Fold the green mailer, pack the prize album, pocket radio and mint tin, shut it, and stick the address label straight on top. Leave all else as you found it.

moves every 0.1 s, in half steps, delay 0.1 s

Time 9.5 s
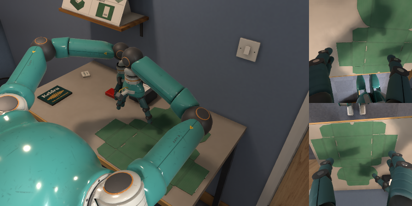C537 R482662446500600500421500561126t500425646i512574647m488574647e533629397 L474678489511599491579486441126t500575645i512426647m488426647e394614484

R554528496502500504500i500488500m500488500e546474457 L507524505t500488500i500512500m500512500
R552528497502500504500t500510499i500489499m500489499e542478457 L507524507t500490500i500511500m500511500
R552528497t500507499i500490499m500490499e534492462 L505522508t500493500i500511500m500511500
R552530497502500502500t500506500i500489500m500489500e531510467 L505524506502502500500t500494500i500511500m500511500
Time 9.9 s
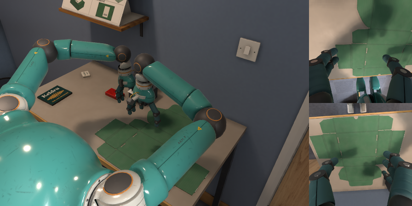C537 R492667445498600501421498561106t500438646i512560647m488560647e541624389 L475682490511599491579486441106t500562646i512439647m488439647e395617484

R552530499502500504500t500506500i500488500m500488500 L507520507t500495500i500511500m500511500
R554532496502500504500t500506500i500487497m500487497 L505524508t500494500i500511498m500511498
R552528497t500508500i500488492m500488492 L505520508t500493499i500511493m500511493
R552528497502500502500t500508500i500487485m500487485 L505524506t500491499i500512487m500512487
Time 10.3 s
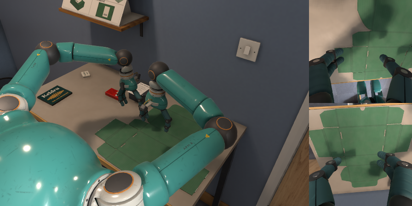C537 R504674445496600503421495561083t500445645i512546646m488546646e548627382 L476687492511599492579486440085t500555646i512453646m488453646e397619484

R552528497502500502500t500509498i500495493m500495493 L505524506t500491497i500510486m500510486
R554530496502500502500t500509494i500496493m500496493 L505522506t500491494i500504493m500504493
R552530497502500502500t500509490i500498496m500498496 L505522506t500491491i500502496m500502496
R552530497502500502500t500509488 L505522506t500492491
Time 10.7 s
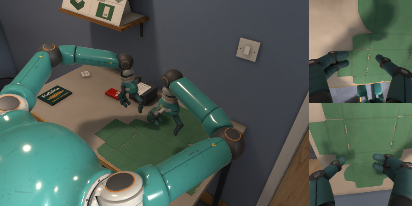C537 R515680444494600504421493561060t500457643i512534634m488534634e552631376 L477692493511599492579486440059t500544643i512467632m488467632e398622484

R552528497502498502500t500504494 L505524506t500496494
R552528497502498504500t500503496 L505524506t500497495
R552530497t500502498 L504522504t500497496
R554530496502502502500t500502502i500498500m500498500 L502522504t500498501i500501500m500501500
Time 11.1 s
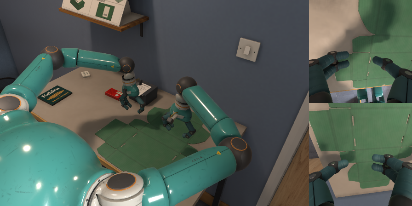C537 R526686444492600506420490560050t500465633i512532631m488532631e556635370 L478697494511599492579486440050t500535633i512468631m488468631e400624484

R550528497502500502500t500499501i500501500m500501500 L500524502t500497502i500503499m500503499
R550530497502500502500t500500499i500499500m500499500 L500524502t500500498i500499500m500499500
R550534497502500502500t500501496i500501500m500501500 L502524502t500500497i500499500m500499500
R546538497502500502500t500501497 L502524500t500501497
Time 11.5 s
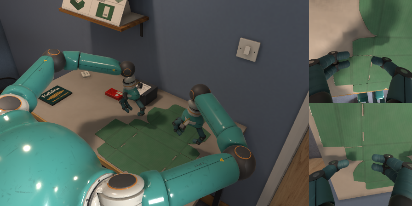C537 R537693443490599507421488560049t500466632i512532631m488532631e558638366 L478702495511599492579486440046t500532632i512469630m488469630e401627484

R536544498 L500524500
R524552500 L500524500
R512556499 L500524500
R504556500 L500522500
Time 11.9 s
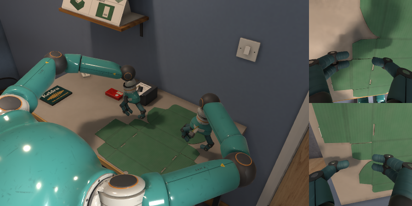C537 R545702443489599508421487560048t500467630i512532631m488532631e558642364 L479707495511599492579486440048t500533629i512468630m488468630e402630484

R500534500 L500514500
hold
hold
hold
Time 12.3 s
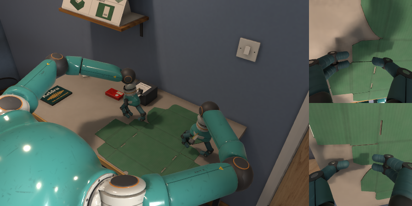C537 R546710443489599508421487560048t500467630i512532631m488532631e557646364 L479710495511599492579486440048t500533629i512468630m488468630e402631484

R500514500 L500514500
R498530498500500502500 L500528500e508506499
R498538498 L498534500e508510499
R498534500 L500528500
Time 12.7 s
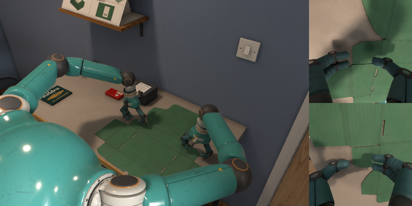C537 R545714443489599508421486560048t500467630i512532631m488532631e557648364 L478714495511599492579486440048t500533629i512468630m488468630e403632484

R492520503 L506518495
R487508507 L511508491
R487502511 L515504486
R487500511 L513504487m500500501
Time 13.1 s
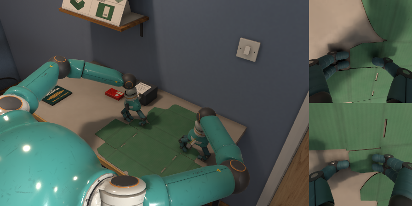C537 R543717444489599508421486560048t500467629i512532631m488532631e556650365 L480717494511599492579486440048t500533629i512468630m488468630e404634484

L509502491i500500501
R494498505t500502500 L505502493498500500500
R494496505t500504500 L505500493
R496494504 L506496495i500503500m500503500
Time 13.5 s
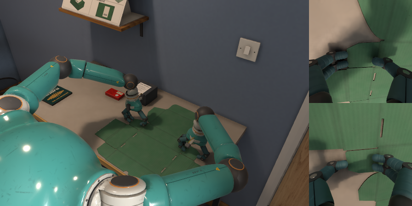C537 R543717444489599508421487560051t500464630i512532631m488532631e555650366 L481716493511599492579487440050t500533629i512466631m488466631e406634484

R496488504t500505499 L504492496
R494482505t500506499 L506486495i500504500m500504500
R492476505t500506499 L507476493i500505500m500505500
R490470505 L511468491i500505499
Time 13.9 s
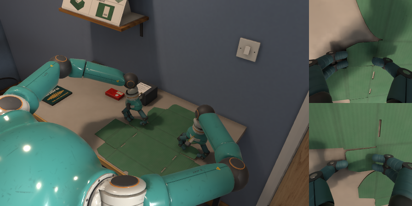C537 R542715445489599508421486560051t500464631i512532631m488532631e556650366 L481714493510599492579487440051t500533629i512465632m488465632e406633484

R487464509504498504500t500507499 L515464488498500496500i500506499m500506499
R483462514507498507500 L516462484493500493500i500507498m500507498
R478462516509500511500t500508498 L520462482491500489500
R476466519512500515500t500509498 L524466479488502485500i500508498m500508498
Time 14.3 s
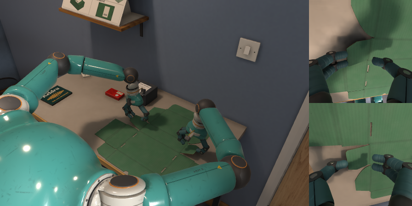C537 R541707446486598511421483559051t500464631i512532631m488532631e556647366 L483707492513599490579483441051t500533629i512466631m488465631e405630484

R474472519514498521500 L528470477484502480500
R472478519516498522500t500507500 L530478477482500478500i500507499m500507499
R472486521519500526500 L530488475479500476500
R472492521519500526500t500501502e502518484 L530496475479502474500i500502501m500502501
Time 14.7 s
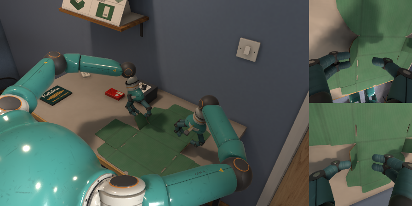C537 R535700450473594521425466556042t500473628i512532631m488532631e557647364 L488699488527594480575467443044t500533629i512472628m488472628e401630484

R472502521519500524500t500498503 L530506477481500476500i500499502m500499502
R470512523516500522500t500502503i500496500m500496500 L530518477482500478500t500496500i500503503m500503503
R472530521514500519500t500500503i500488500m500488500 L526534477484500482500t500488500
R476536521511500513500t500499499i500499499m500499499 L526542481488500485500i500498502m500503502
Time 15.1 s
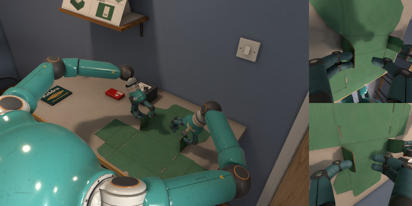C537 R529701455458585531432448551038t500474630i512530631m488530631e557652362 L494701482541585469568448448038t500531629i512476629m488476629e399635485

R476540519502500504500t500499499i500501499m500501499 L524538481498500496500t500495500m500500501
R476540519495500492500t500503499i500500499m500500499 L522540482507500507500t500498500m500498501
R482544516488500485500i500497500m500497500 L519544486511500513500t500503500i500501500m500500501
R489544509488500485500t500504500i500496500m500496500 L513546489512500515500t500498498i500504499m500504499
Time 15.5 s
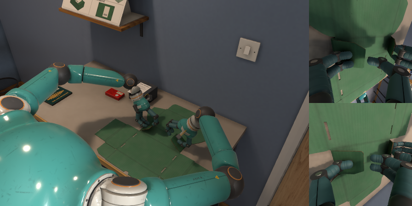C537 R524709459458585532432448551034t500476628i512527630m488527630e554657365 L500709479541585469568448448030t500523630i512475630m488478630e403641484

R494530505493500489500t500502500 L508528495509500511500t500492496i500509497m500509497
R496512498t500502499i500497499m500497499 L499510494t500486494i500512496m500512495
R486496479498500498500t500503499i500497499m500497499 L486496479500500502500e486484505
R472484459t500503499i500497499m500497499 L466482463500500502500t500505503i500497503m500494503e467470511
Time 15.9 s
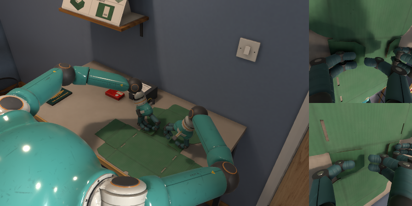C537 R522713459464589527428455553026t500480627i512523629m488523629e552657369 L500713477536590473571456446010t500514625i512485627m488487627e409641482

R462482444498500498500t500504499i500497499m500497499e524486459 L454480448502500502500t500509505i500492505e459468510
R457490432496500496500t500503500i500497500m500497500 L446490441502500504500t500510505i500489505m500490504
R469490417493500491500t500498501i500501500m500501500 L429490451505500510500t500513502i500482503m500487501
R486490403491500487500t500489503i500507502m500507502 L410488463510500515500t500513501i500486500m500488500
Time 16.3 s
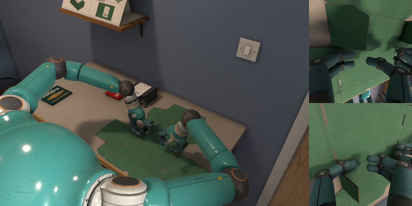C537 R514711445467591525427459555019t500484627i512520629m488520629e556655361 L490710466533591475572459445026t500522629i512477632m488479631e401635484

R495490396488500485500t500484504i500511502m500511502 L400488468512500515500t500510501i500493499m500491500
R497496394486500485500t500487502i500510502m500510502 L396494469512500515500
R497500396486500485500 L396502471512500517500i500501499
R497504394486500485500i500503500m500503500 L398504470512500517500t500500499e453472495
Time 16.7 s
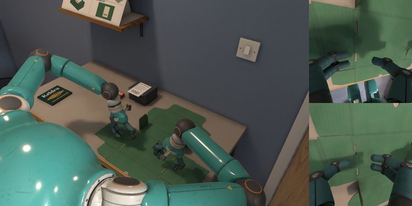C537 R514709423478596518423472558045t500469630i512530631m488530631e561650348 L468709459523596484577472442048t500534630i512467631m488469631e388628485

R497506392486500485500 L398504470512502517500
R498504402486500485500 L405502472510502517500
R498504438491500491500 L440504482505500512500
hold
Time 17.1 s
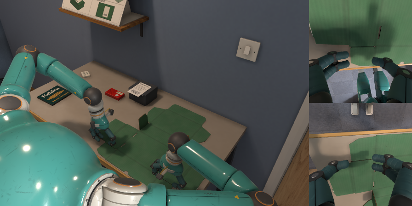C537 R513710401488599510421485560048t500467630i512532631m488532631e564645336 L447709453512599491579485440048t500533629i512468631m488469631e377623484

L500502500
hold
L500500500
hold
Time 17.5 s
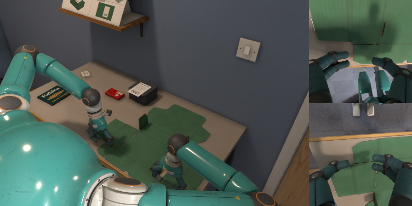C537 R513710400489599509421486560048t500467630i512532631m488532631e564645335 L446709452511599492579486440048t500533629i512468631m488469631e376623484

R500508500 L500508500
R498522500 L500522500
R498534500 L500534498
R498536500 L500538498
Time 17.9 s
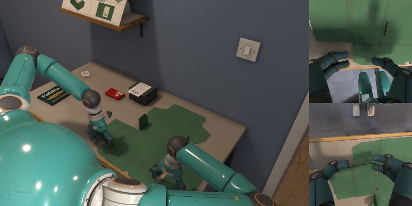C537 R513713400489599508421486560048t500467630i512532631m488532631e564646335 L446712453511599491579486440048t500533629i512468631m488469631e377624484

R494528503e499512506 L502530496
R488514505 L507514491
R487502509 L513504489
R485502512 L517504488i500500501
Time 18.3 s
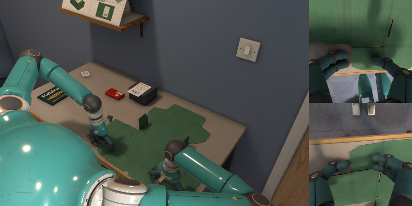C537 R512717401489599509421486560048t500467629i512532631m488532631e563649336 L447717451511599492579487440048t500533629i512468630m488468630e379628484

R489502509 L513504491m500500501e518500502
R493500507 L507502493
R494498505t500503500 L506500495i500502501
R496496502t500504500 L504498496i500503501
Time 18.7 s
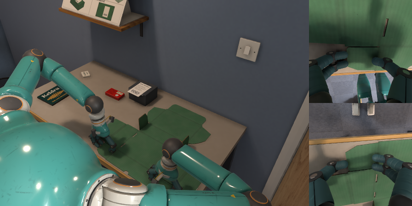C537 R510717402489599508421487560051t500464630i512532631m488532631e563650339 L448717450510599492579487440051t500533629i512466630m488466630e382627485

R496492502t500505500 L504494496m500503501
R496488502 L504490498i500504500m500504500
R494480505t500506499 L506482497i500505500m500505500
R492472505t500506499 L508474495
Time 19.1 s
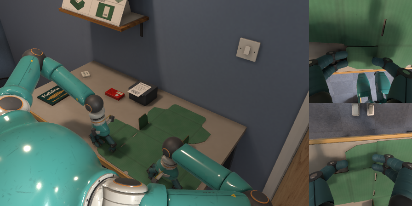C537 R510715402489599508421486560051t500464631i512532631m488532631e563650339 L449715450510599492579487440051t500533629i512465632m488465632e382627485

R489466507502498502500t500507498 L511466491i500506499m500506499
R485462512505498506500t500508497 L515462486497500494500i500507498
R481462514507500509500 L518462484493500489500i500508498m500508498
R478464516509500513500t500509497 L522464482488500485500
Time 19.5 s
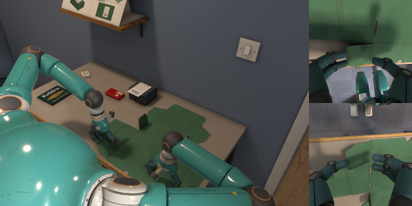C537 R509708403487599510421484559051t500464630i512532631m488532631e563647340 L450708449512599491579485441052t500533629i512464632m488464632e381624484

R476468519514498519500 L526468479486502483500i500509497m500509497
R474474521516498522500t500508500 L528472477484502480500i500509498m500509498
R474482521519500524500 L530480477481500476500i500509499m500508499
R472488521519500526500t500503503 L530490477479500474500
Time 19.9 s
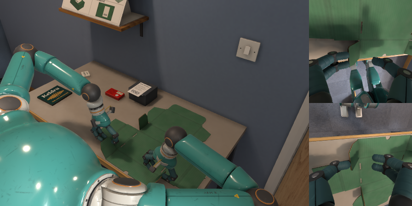C537 R504701407475595519424469557043t500472627i512532631m488532631e564644337 L455700446524595482576470442045t500533629i512471628m488471628e376621483

R470494521519500526500t500499504 L530498477479500474500i500502502m500502502e481514496
R470506523519500524500t500496504 L532508477479500476500i500498503m500497503e492520499
R470520521516500520500t500500503i500491500m500491500 L530524477482500478500t500492500i500503504m500502504e498526502
R472534521514500517500t500497501i500497500m500497500 L526540479486500481500t500489500i500499503
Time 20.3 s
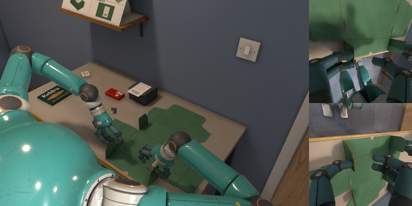C537 R497700411459586530431449552042t500473629i512532631m488532631e564647332 L461700440540587470569450448040t500533629i512476629m488475629e372623483

R476536521t500501499i500498499m500498499 L524536481t500493500i500498501
R478540518498500498500 L524540481502500502500t500495500m500500501
R480542516491500489500t500504499i500498499m500498499 L522542484509500511500t500497500
R485546514488500483500 L517546488512500515500t500499500i500500501m500500501
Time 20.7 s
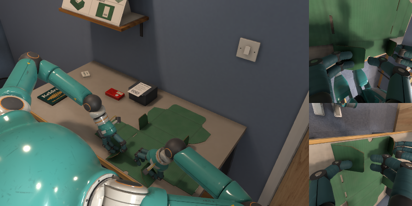C537 R492708416457584532433446551037t500474628i512528630m488528630e562656335 L467708436543584468567446449029t500523630i512475630m488479630e377631484

R491538507491500487500t500503500i500497500m500497500 L509536493511500513500t500499498i500504499m500504499
R496520502495500492500t500502500 L504520498t500493496i500509497m500509496
R507504511498500498500t500503500i500497499m500497499 L509504509500500502500t500489494i500512496m500511495
R521490528498500500500t500503500i500497499m500497499 L523488528498500502500t500491496m500509497
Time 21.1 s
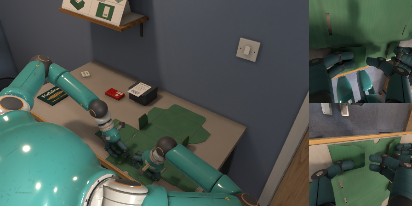C537 R491713417465590527428456553030t500478627i512525630m488525630e560659343 L468713436536590474571456446020t500518627i512480628m488483628e387634485

R539482546498500500500t500504499i500496499m500496499 L535482549500500502500t500495499i500506499m500503499
R548486557498500498500t500504499i500496499m500496499e501478530 L542486560502500502500t500508505i500494504m500492504e522482500
R538494554495500492500t500501501i500499502m500499502 L532492555505500506500m500489505
R518496540488500485500t500491511i500504507m500504507 L506492540507500513500i500494503m500490504
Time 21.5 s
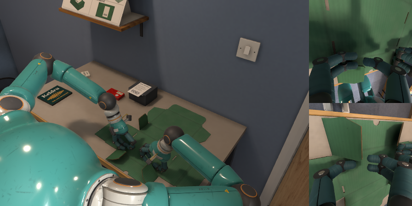C537 R499711427466591525427458554021t500483627i512521629m488521629e560656349 L476711446534591475572458445015t500516627i512484629m488485628e390632485

R503494530484500480500t500478518i500519516m500519516 L484490524508502517500m500496501
R499494526483502476500t500476515i500521515m500521515 L478490520508502517500m500499500
R497496526483502476500 L478492520508500517500m500501500
R499498526482500478500 L478492520510500519500
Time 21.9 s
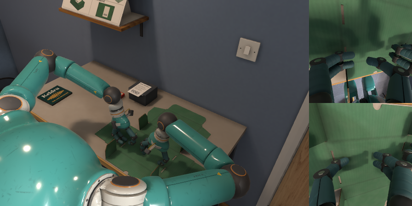C537 R500710433481597514422476558063t500461644i512541645m488541645e556653362 L472709452522595479576470443025t500521629i512480630m488479631e393628485

R499498524482500478500 L478492520510502519500
R499498524483500476500 L478492520508502519500
R498498520486500481500t500499499 L484494516506500515500
L493498507503500508500
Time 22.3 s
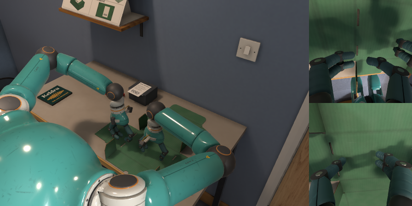C537 R501710438498600502420497560070t500456646i512544647m488544647e549649377 L467707457509599485579484441024t500521629i512480630m488480631e395625485

Rt500499500 L498500502
hold
hold
R500504504 L484500478t500499500i500501500m500501500
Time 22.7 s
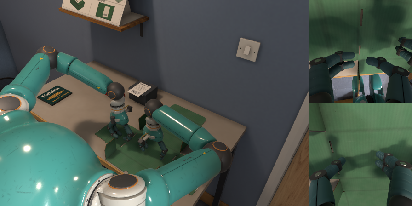C537 R501710439500600500420500560072t500455645i512544647m488544647e547649380 L467707457507599486579486441024t500521629i512480630m488480631e396624485

R501508508 L467500457t500497499i500503499m500503499
R501510510 L460500448t500499500i500501500m500501500e486490499
R503510510 L461500450
R505510510 L461500450
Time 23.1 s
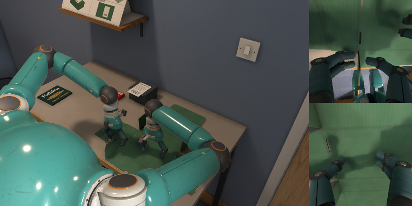C537 R501711441499600500420500560072t500455645i512544647m488544647e546649381 L460707448507599486579486440021t500520629i512482630m488481630e393623485

R503512508 L463500452
R501520506 L477500470500500500500
R500528502 L493500491
R502524500500500498500
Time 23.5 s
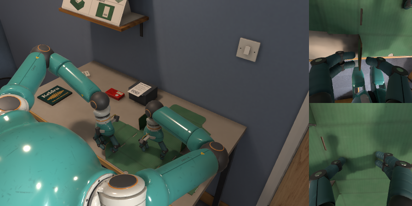C537 R501714442499600500420499560071t500455645i512543646m488543646e545650382 L454707440507599487579486441021t500520629i512481630m488481631e391623485

Lt500497500i500504500m500504500
Ri500502501m500502501 Lt500496500i500505500m500505500
Lm500505500
Ri500503501m500503501 Lt500497500i500505500m500505500
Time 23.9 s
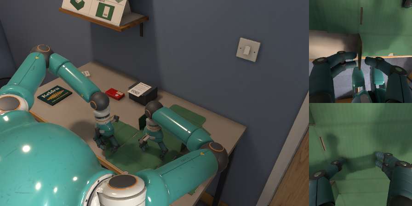C537 R501714442499600501420499560071t500454645i512542646m488542646e545651382 L454707440507599486579486441015t500517629i512485630m488485631e391623485

Lt500497500i500505500m500505500
Rt500501501 Lt500497500i500505500m500505500
Rm500504501 Lt500496500i500505500m500505500
Ri500504501 Lt500496500i500505500m500505500
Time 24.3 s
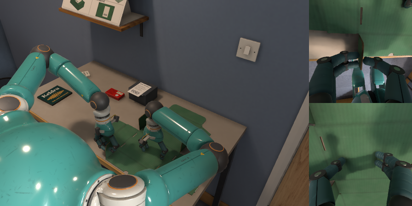C537 R501714442499600501420499560071t500455645i512543646m488543646e545651382 L454707440507599486579486440006t500514629i512490630m488490631e391623485

Lt500496500i500505500m500505500
Rm500504501 Lt500498500i500501500
Lt500496496i500504497m500504497
Ri500504502m500505501 Lt500490492i500508494m500508494
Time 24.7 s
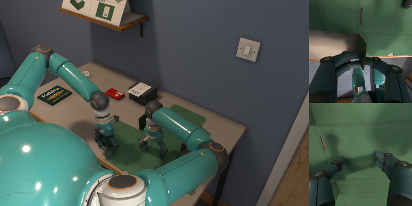C537 R501714442500600501420499560071t500455645i512543646m488543646e545651382 L454707440507599486579486440001t500511630i512493631m488494631e391623485

L502498504t500486489i500512492m500512491
Ri500505502 L512490515496502502500t500487491
Ri500505501 L523480526492502505500t500486491i500512493m500513492
L532478535492502505500
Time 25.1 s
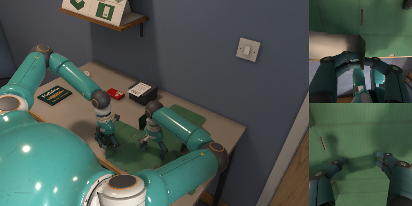C537 R501714442499600501420499560071t500455646i512543647m488544647e546651382 L455706442505599484579487440000t500510628i512494630m488494630e391622485

Ri500506501 L536482538492502505500i500513492m500512493
Rm500503500 L537488542492500505500i500513491
L539496544492500503500e522500498
L537506544492500503500
